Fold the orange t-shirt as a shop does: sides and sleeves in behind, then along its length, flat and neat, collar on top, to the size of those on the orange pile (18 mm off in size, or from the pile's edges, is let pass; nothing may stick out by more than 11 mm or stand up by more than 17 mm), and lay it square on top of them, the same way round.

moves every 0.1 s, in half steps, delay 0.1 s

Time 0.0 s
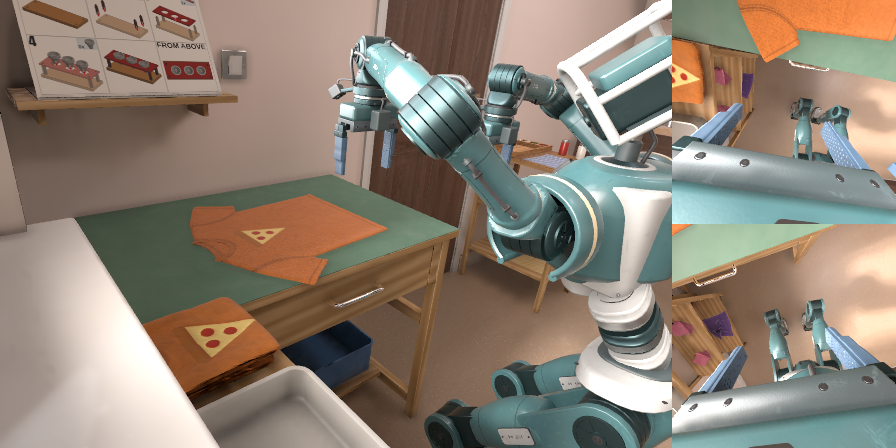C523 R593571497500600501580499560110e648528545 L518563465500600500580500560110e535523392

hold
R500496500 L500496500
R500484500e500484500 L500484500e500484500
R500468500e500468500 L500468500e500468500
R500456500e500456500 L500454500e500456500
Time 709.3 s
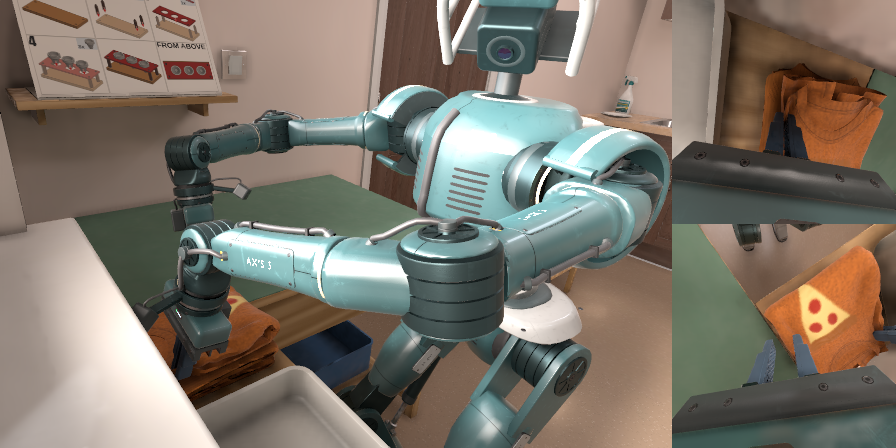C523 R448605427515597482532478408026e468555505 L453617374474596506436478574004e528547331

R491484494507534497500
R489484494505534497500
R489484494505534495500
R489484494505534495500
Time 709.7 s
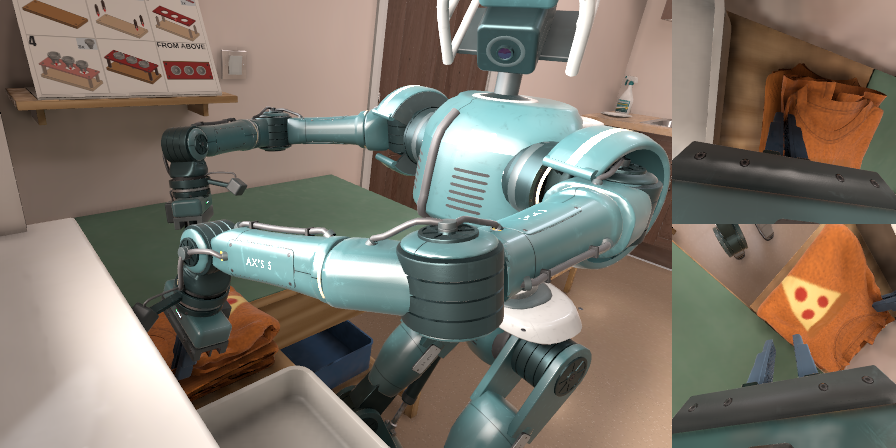C523 R446601425513598482508481402026e467554504 L453617374474596506436478574004e528547331

R490486492505534497500
R488488491505534497500e495486487
R487490493507534495500
R487490493507534495500
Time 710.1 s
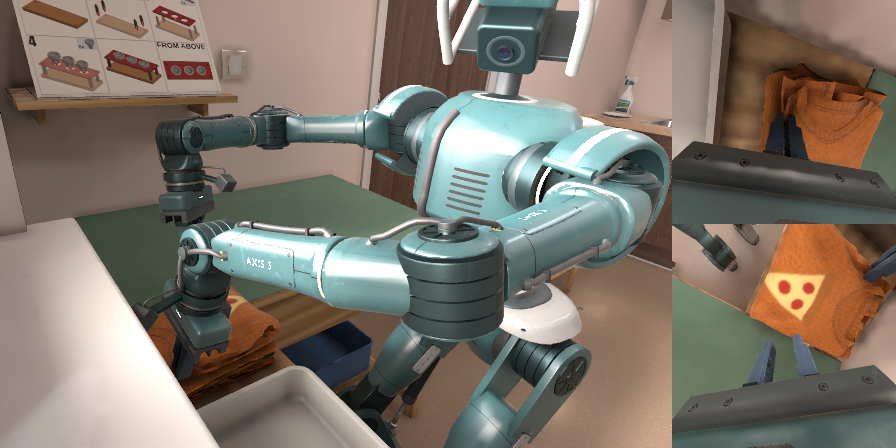C523 R443598424511598483482485403026e466552501 L453617374474596506436478574004e528547331

R490494492505532497500
R490496492505532497500
R490498492505534497500
R490500492503536497500
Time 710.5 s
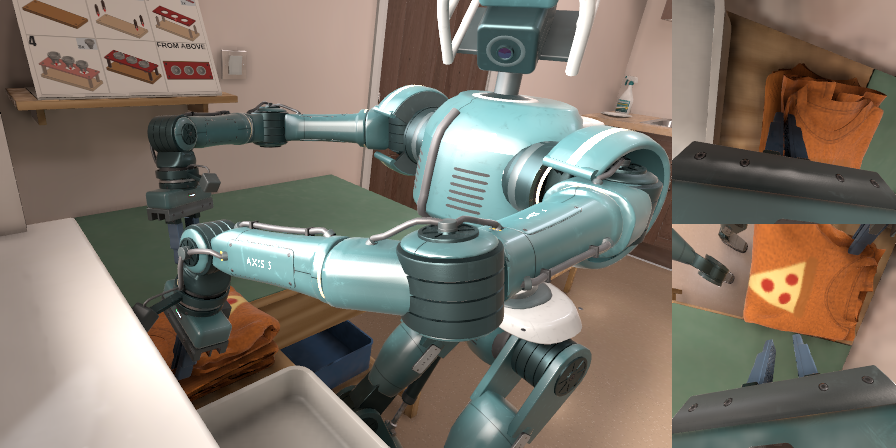C523 R441597422510598484459490409026e466550498 L453617374474596506436478574004e528547331

R490500492501536494500
R490500492501536494500
R490500490501536494500
R490502490501536496500
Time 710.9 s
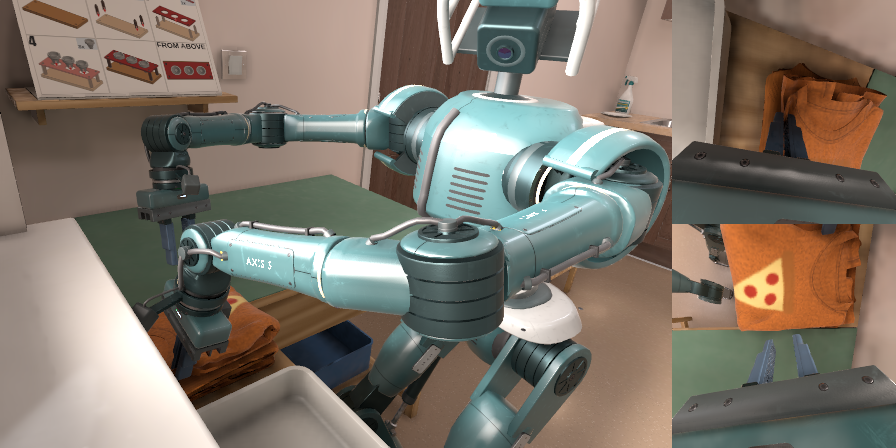C523 R439597420509598484436493423026e465551496 L453617374474596506436478574004e528547331

R488502489501534496500
R488502489501534494500e497494487
R488502487501536494500
R488500487501536496500
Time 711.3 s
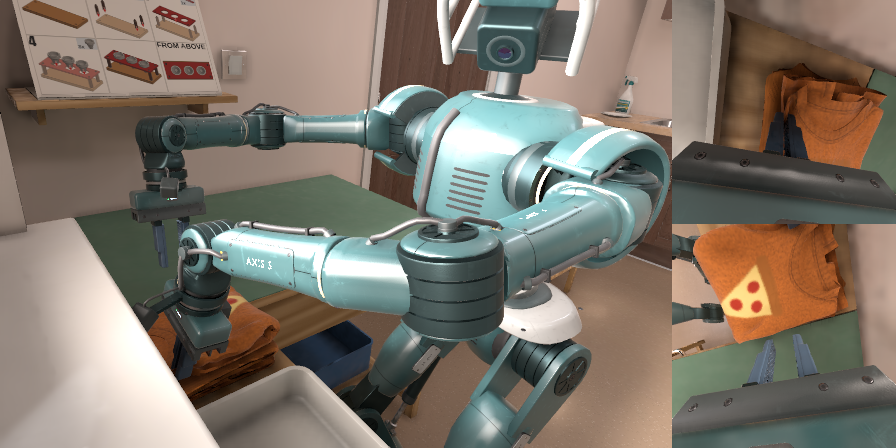C523 R436597418509598482418497442026e465550494 L453617374474596506436478574004e528547331

R490502488501536496500
R490502488501536494500
R490502490501536494500
R488502489501536494500
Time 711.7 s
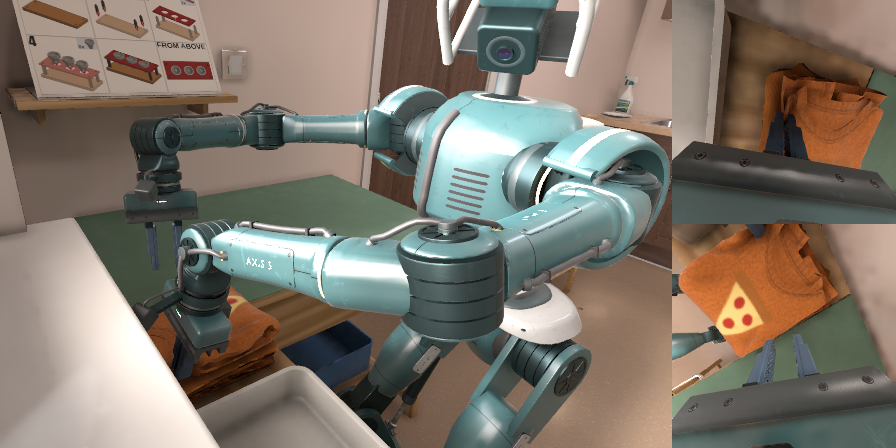C523 R434597415507598481406500466026e465550492 L453617374474596506436478574004e528547331

R488502487503536497500
R490502488503534497500
R490502488501534494500
R490504490499532494500
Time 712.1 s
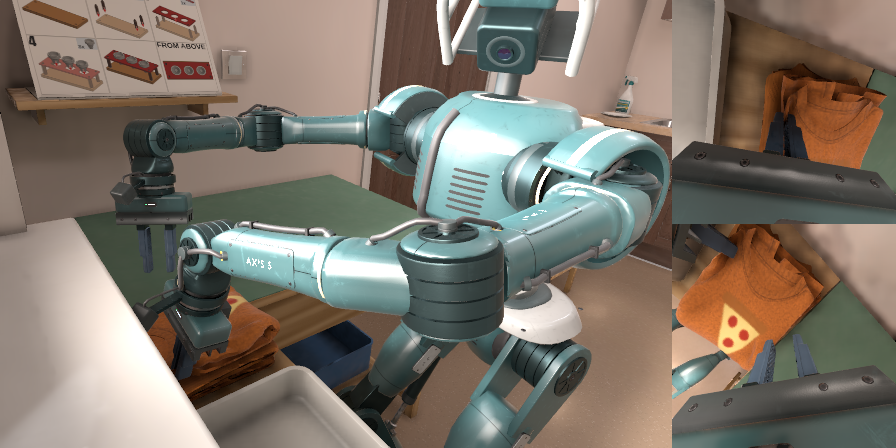C523 R432598413505598481400504492026e464551489 L453617374474596506436478574004e528547331

R490506488499530496500
R490506488499528496500e500496492
R492508490499526494500
R492508490497526493500
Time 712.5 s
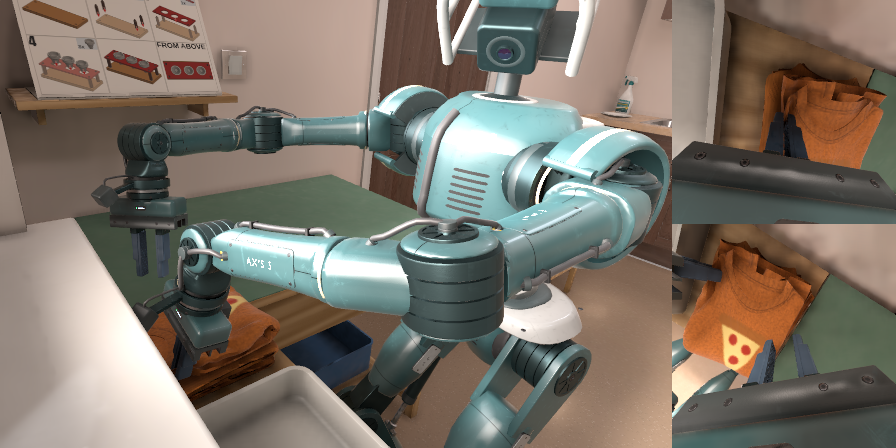C523 R430599410504598479401508515026e464551486 L453617374474596506436478574004e528547331

R492512488497528493500
R490512488499528496500
R490514488499528496500
R490514488499528494500
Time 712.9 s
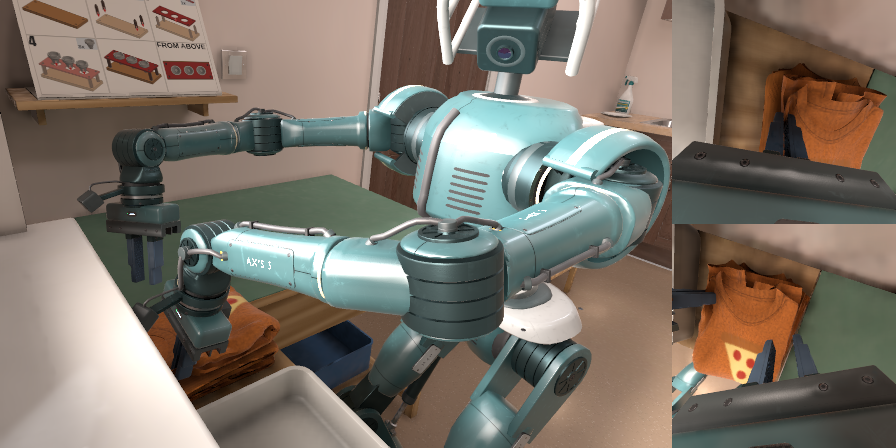C523 R428601408504597477407512534026e464552484 L453617374474596506436478574004e528547331

R492516490499526494500
R492518488499526494500
R492518488497528495500
R492518488497528495500
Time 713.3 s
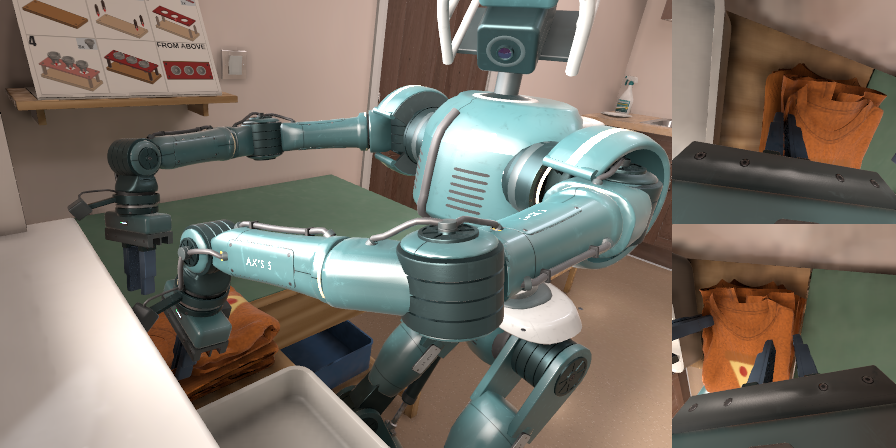C523 R426605406504597475416517552026e464554482 L453617374474596506436478574004e528547331

R494516490499524496500
R494512490499518496500
R497510493498514498500
R497508497500510498500
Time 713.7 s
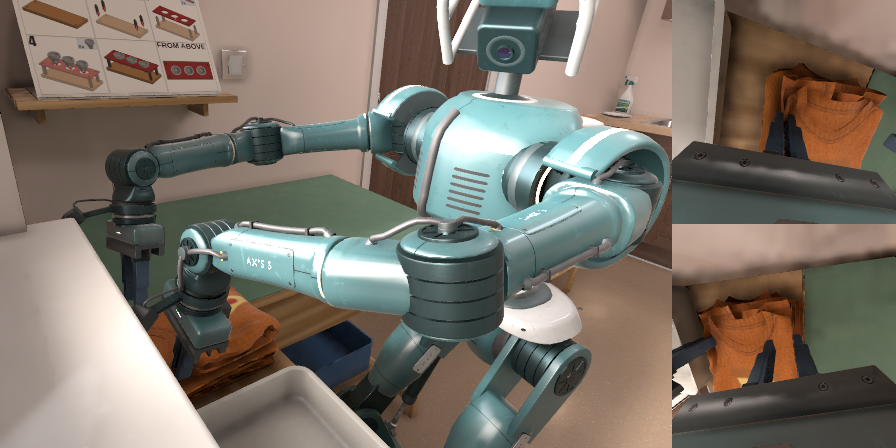C523 R424608403503596473427520565026e465556480 L453617374474596506436478574004e528547331

R498504500500506498500
hold
hold
hold
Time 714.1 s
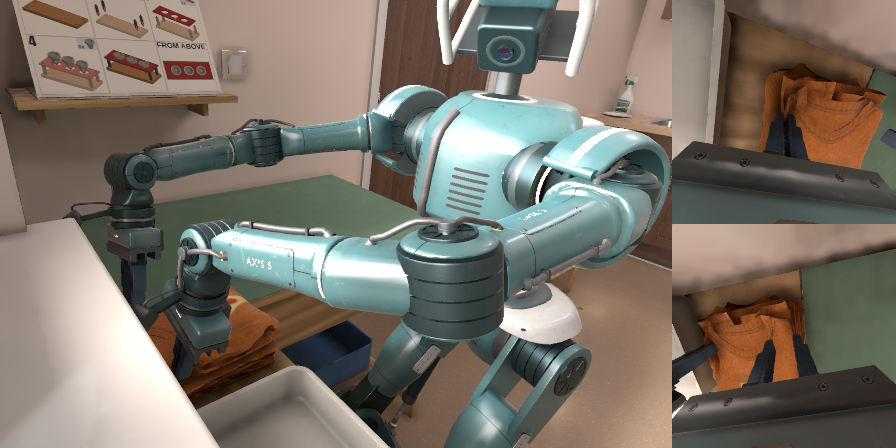C523 R424609403502596473431521569026e465556479 L453617374474596506436478574004e528547331

R498502498502500502500 L502500498498498500522
R498504498 L504500499498498498500
R497506495503500505500 L505498497497498495500
R495508495505500505500 L505498495493498494500
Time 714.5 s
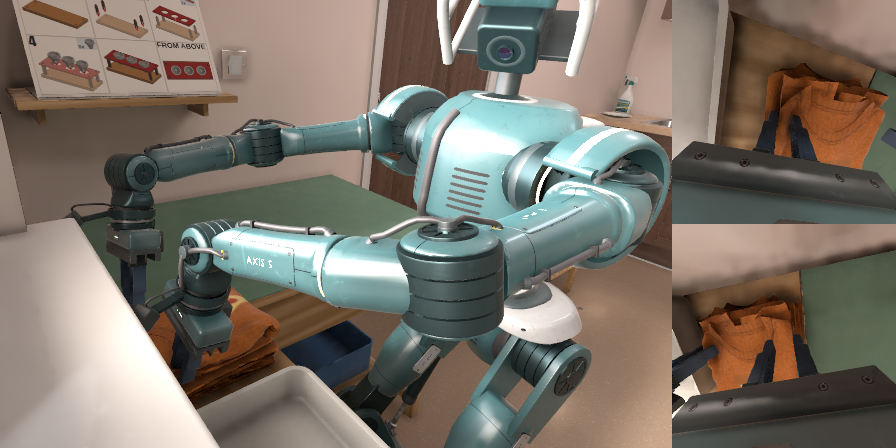C523 R424609402501597474431520569026e465556479 L453617373475597505435479573023e528547331

R493510492505502507500 L505496495491498492500
R493512494507502508500 L505496495490498492500
R493514494509502508500 L503496495491498492500
R493512494506502510500 L503496495493500492500
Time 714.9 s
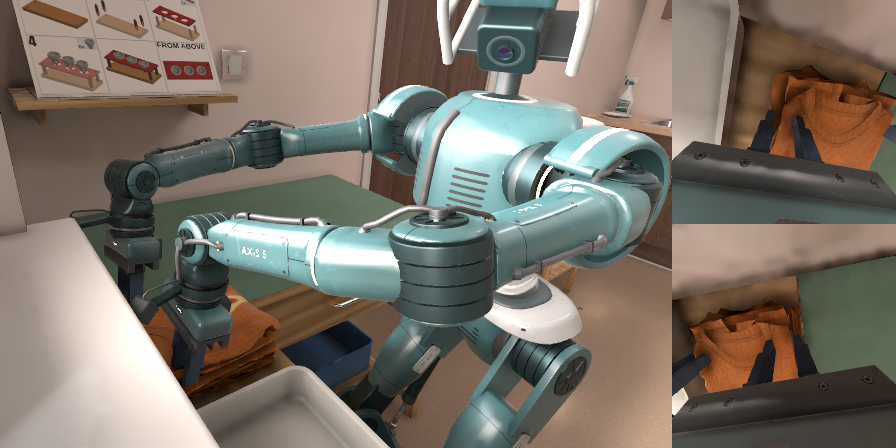C523 R422612401496598478430513571026e465556476 L454616372480598498433488573026e527545333

R493510492504502509500 L501494494493500492500
R495510497505500505500 L501494496493498494500
R497508497505500503500
R497506497503500503500
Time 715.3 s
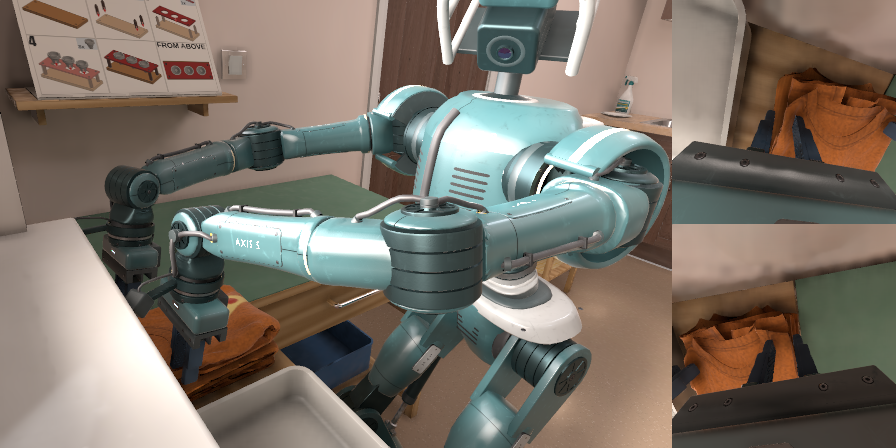C523 R421614400491598482430507572026e465556474 L455615371484599494432494573026e525544336

R498502498 L500500500
hold
hold
R500502500 L498500502
R500502500500502502500 L498502502498500498500
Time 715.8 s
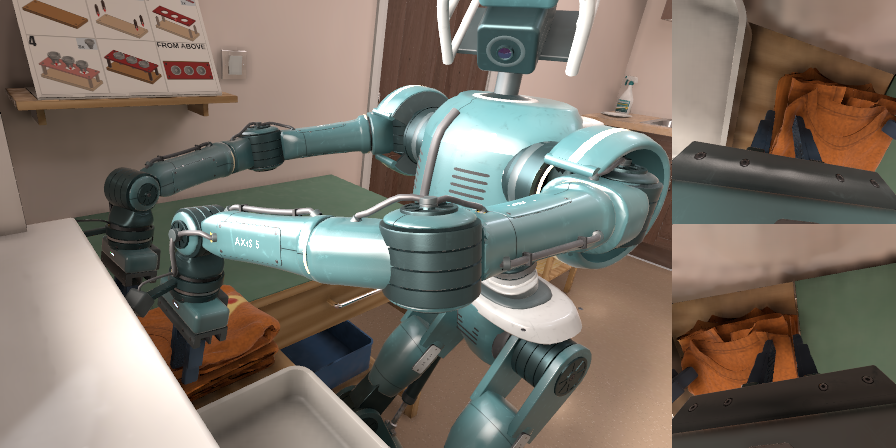C523 R421614400490598483430505572026e466556472 L454615371484599493432494573026e525544336

R500504500502502502500 L497504503
R500504500 L495504503498500498500
R500506498e499494496 L495504505
R500508500502500502500 L495504505498500498500
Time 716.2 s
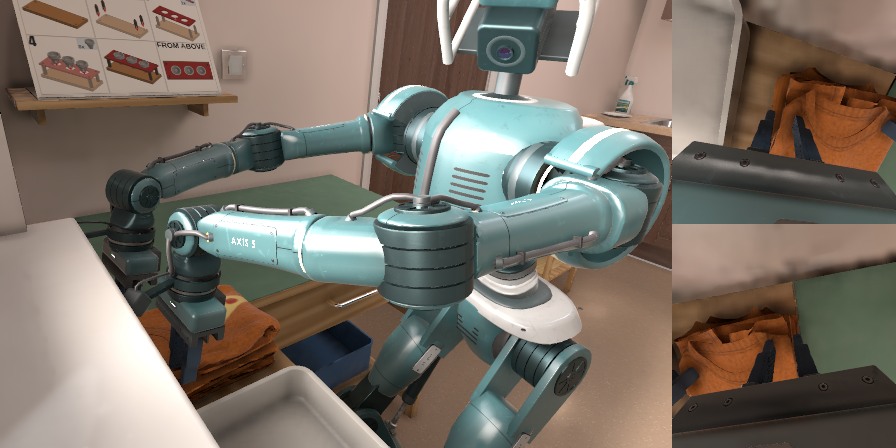C523 R421615400489598484431504572026e466557472 L454616372486599492432496573026e524545338

R498506500502502502500 L495506503
R500506500 L496506501498500500500
R500508498502500500500 L498506500498500500500
R500506500 L498506500
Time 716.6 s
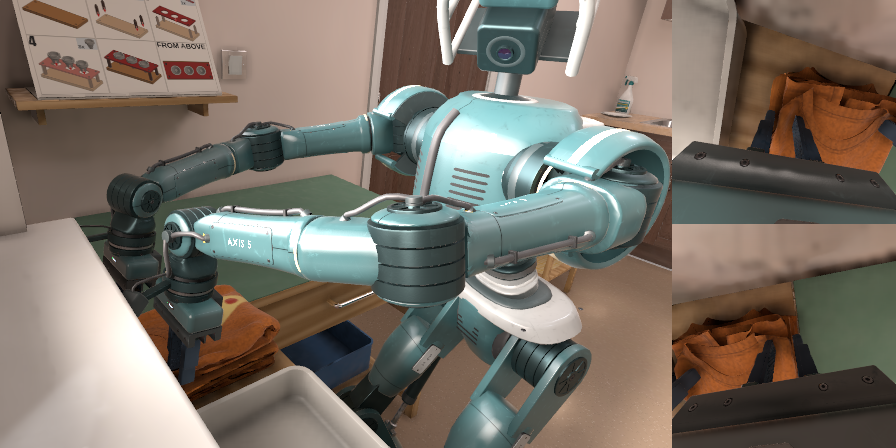C523 R421617399488598485432503573026e466556472 L453617372487599491432497573026e522545340

R500504500 L498506500498500498500
R500504500 L500504500
hold
hold
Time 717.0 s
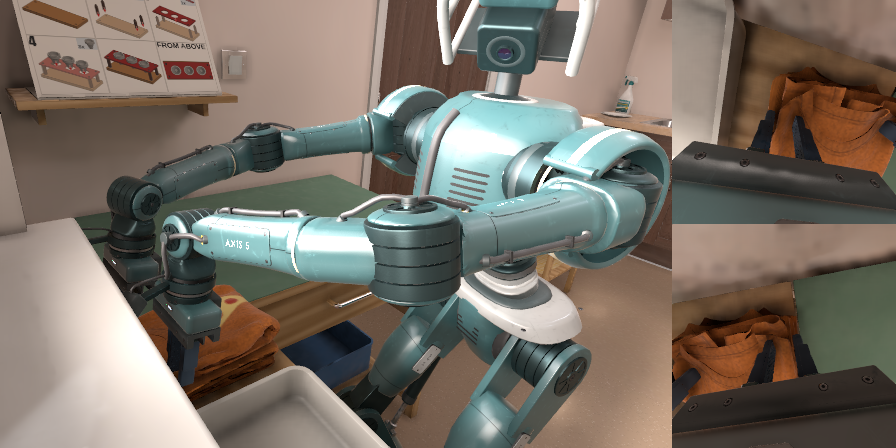C523 R421617400487598485431502573026e466556471 L453618373488599491432499573026e522546341

hold
hold
R500502500500500502474 L500500500500500500474
hold
hold
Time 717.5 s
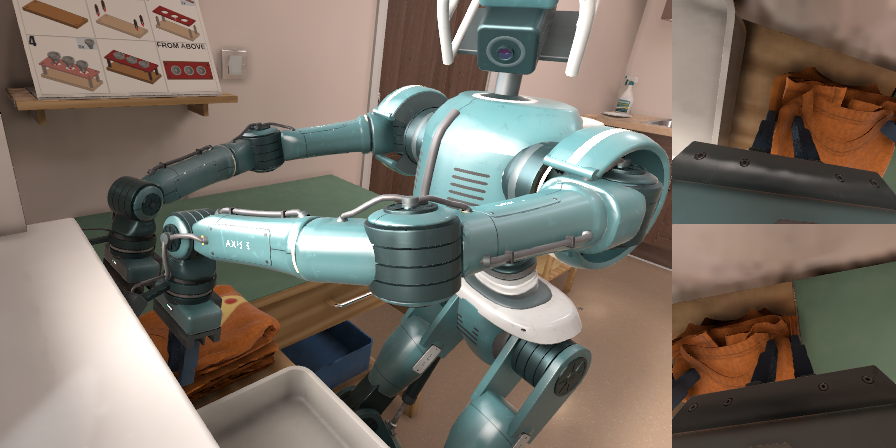C523 R421617399487598485431502573016e466557472 L453618373488599491432499573019e522546341

hold
hold
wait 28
R500500500
R500498498 L498498500500500502500
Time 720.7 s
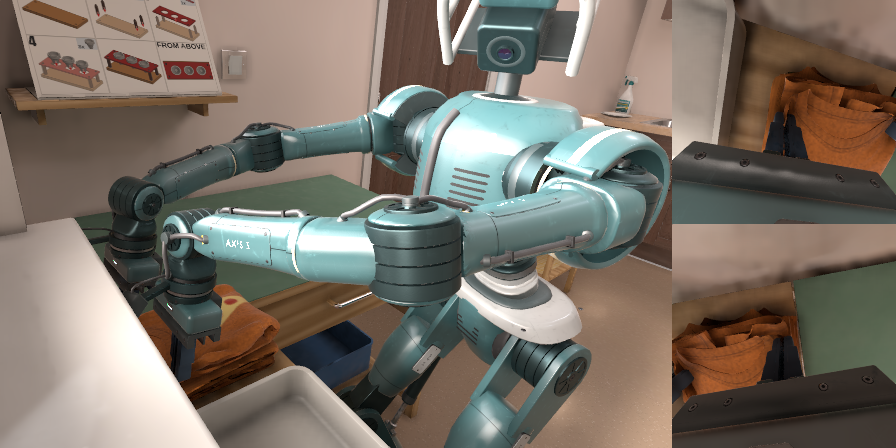C523 R421617399487598485431502573003e466557472 L453618373488599491432499573004e522546341

R501494496 L498494500
R503492495 L498492500500500502500
R504492493498500500500 L498492502500500502500
R504492493 L496490501501500504500
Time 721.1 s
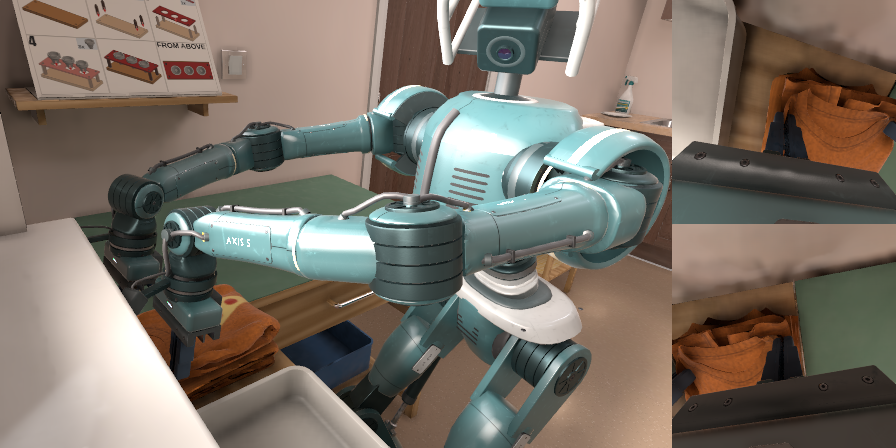C523 R421616399487598485431502573003e466556472 L452617373487599490432498573004e522545340

R504492493496500499500 L496492499501500504500
R501492494 L497494497499500504500
R499496496498500500500 L495496497499500504500
R497498493498498502500 L493496496499500504500
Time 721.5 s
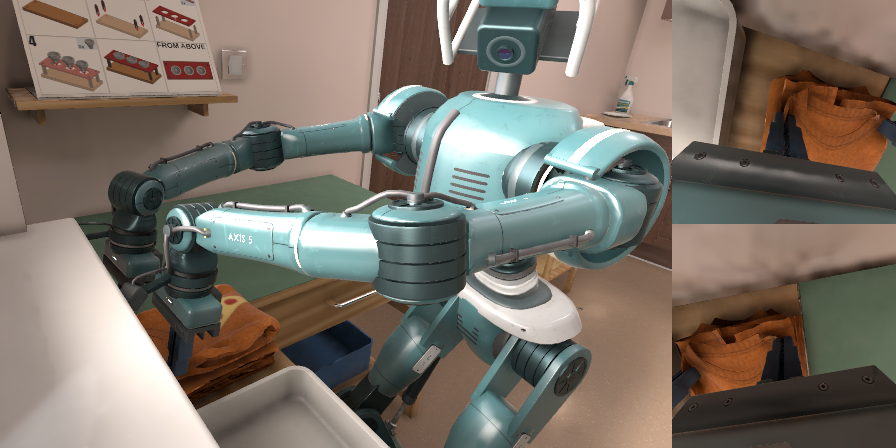C523 R422615398487598483431503573003e466556472 L452615372484598490432496573004e522545339

R496498491496498501500 L493498494499500504500
R495498493496500501500 L493498494
L495500495500500502500
R497500497 L495500497500500502500
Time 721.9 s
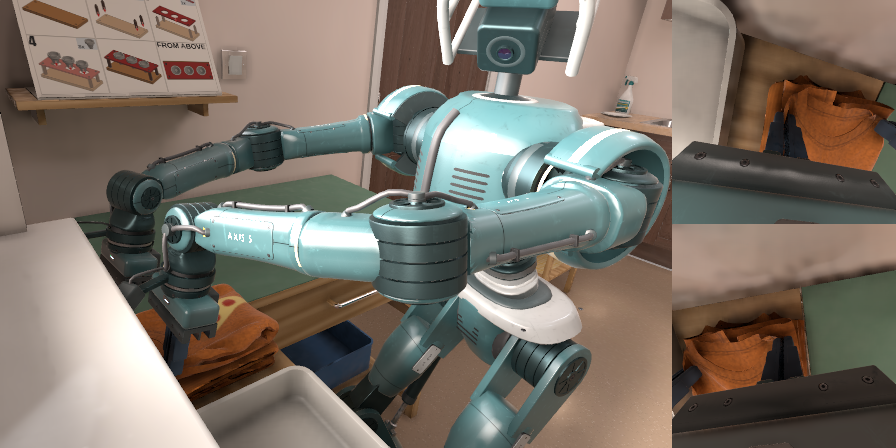C523 R421614396486597481431505572003e466556471 L450615371482598490432495573004e523544339

hold
hold
hold
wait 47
R500498500498500502500 L500498500500500502500
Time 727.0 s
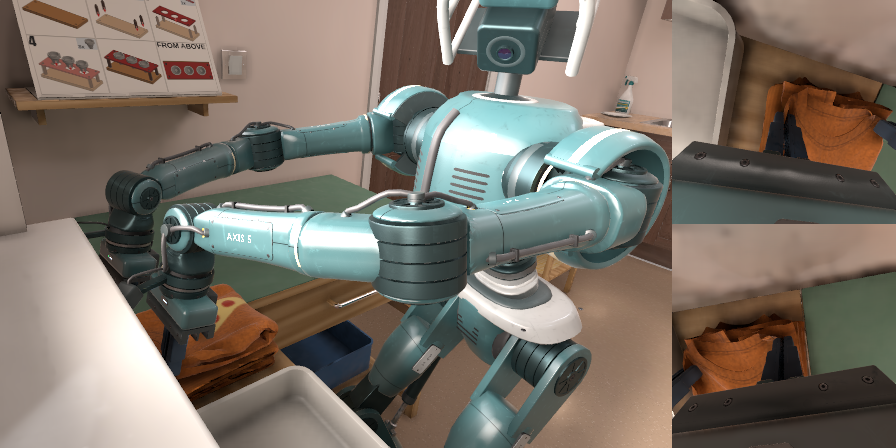C523 R421614396486597481431505572003e466556471 L450615371481598489432495573004e523544339

R498496500 L498496500499500504500
R498494500495500503500 L497494497497502503500e500490498
R498494498495500503500 L497494495497502503500e500488500
R497494497495498505500 L495494495497500505500
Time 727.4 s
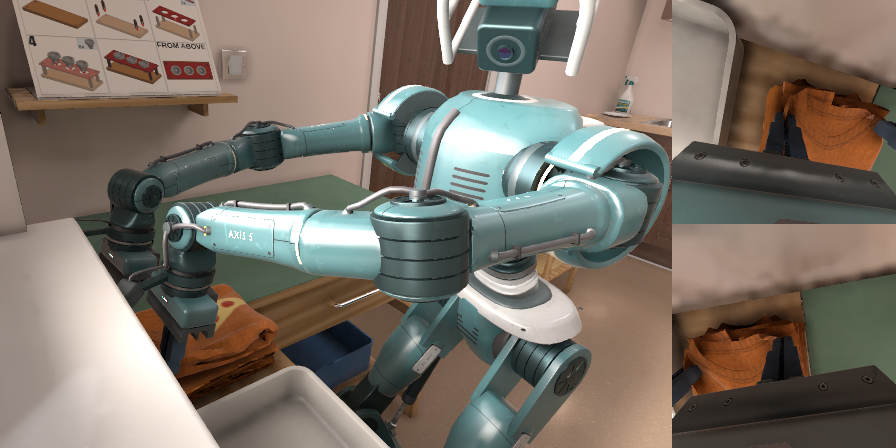C523 R420613396485596478431505572003e465556472 L449614370479597488433495574004e523544339

R495494497493498505500 L495494495496500507500
R495494497493500505500 L493494494496500507500
R497498497493500505500 L495496495497500505500
R495500497 L493500492497502503500
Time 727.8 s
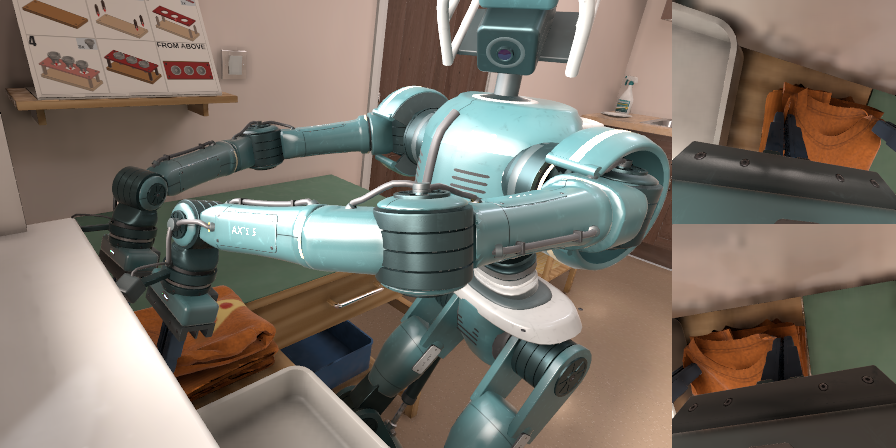C523 R419612395482595474430506571003e465556475 L448613370475596486433493574004e523542338

R492502498498500502500 L493502492497502503500
R493504496498500502500 L494504490
R495508497 L493506492500500502500
R495508497500500502500 L495508495
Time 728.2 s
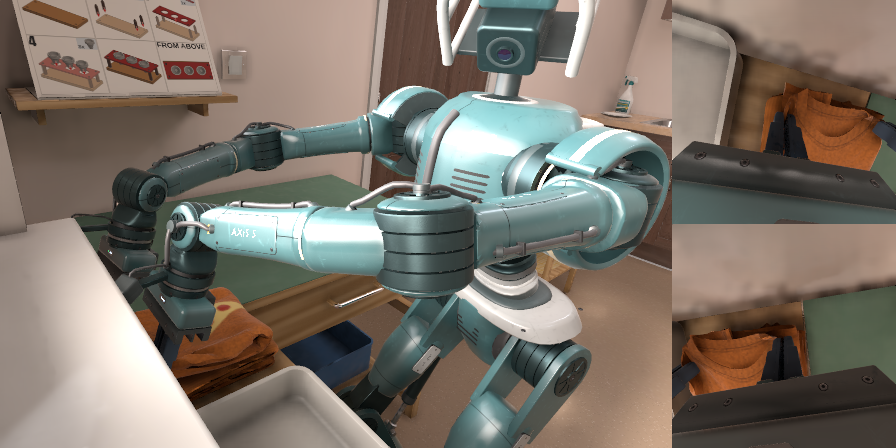C523 R418613394480594472430507571003e465557475 L447613368473595485434493575004e523542338

R496508499500500502500 L498508498
R498508500 L500508498
R500510502 L500508498
R500510500 L500510498
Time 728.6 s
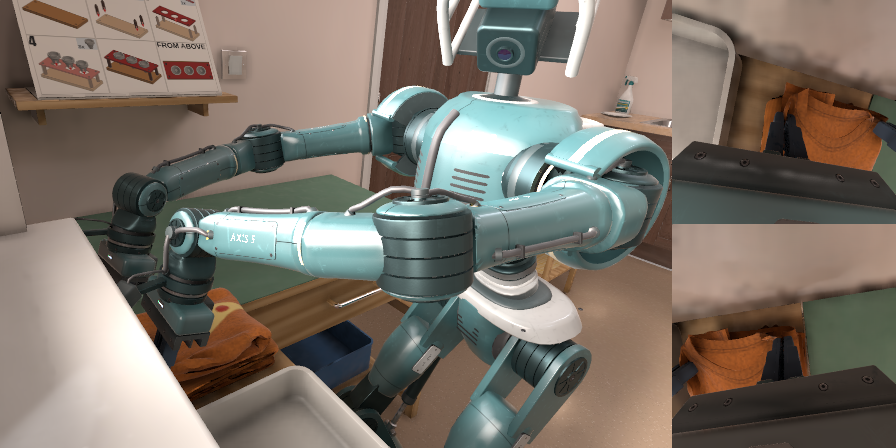C523 R417614394479594471430506571003e465558475 L447615367473595485434493575004e523543338

R500508502 L500508498
R500506500 L500506500
R500504500 L500504500
hold
